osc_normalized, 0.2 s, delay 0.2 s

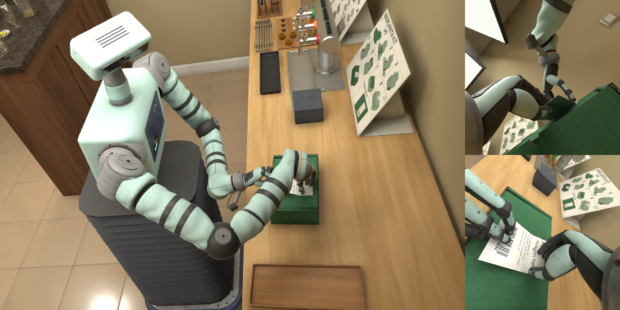R 524 -84 89, -6 -11 -99, 50 86 -12, 28, tips 12 18 105, 17 58 105, 4 59 104. L 448 -66 104, 90 -4 -42, -43 -10 -90, 2, tips 13 -30 104, 17 -43 106, 4 -45 105. Base. Camera 511 -917 1116, -16 69 -71, 98 4 -18

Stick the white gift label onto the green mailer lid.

[-0.003, 0.000, 0.002, 0.000, 0.000, 0.000, 0.15, 0.000, 0.000, 0.000, 0.005, 0.009, -0.001, 0.000, 0.000, 0.000, -0.127, 0.014, 0.011, 0.013, 0.028, -0.028, 0.19, 0.000, 0.052, -0.006, -0.001, -0.037, -0.004, 0.000, -0.027, -0.001, 0.000, 0.000, 0.000]
